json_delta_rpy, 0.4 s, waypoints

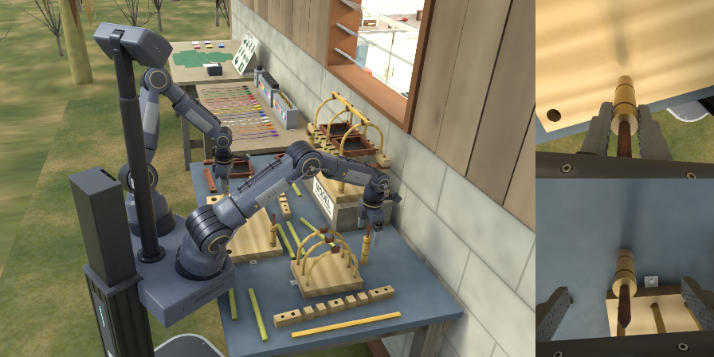R 606 -395 134, 0 1 -100, -49 -87 0, 110. L 394 142 170, 0 0 -100, -79 -61 1, 24. Base. Camera -550 -1073 1093, 60 62 -50, 72 -69 1

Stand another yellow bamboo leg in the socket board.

{"right": {"position": {"x": 0.0, "y": -0.1, "z": 0.5}}, "left": {"position": {"x": 37.3, "y": 115.7, "z": -5.4}, "rotation": {"roll": 0.2, "pitch": -0.1, "yaw": 0.1}, "grip": 0.00}, "base": {"forward": 0.1, "left": -0.1, "turn_left": 0.0}}
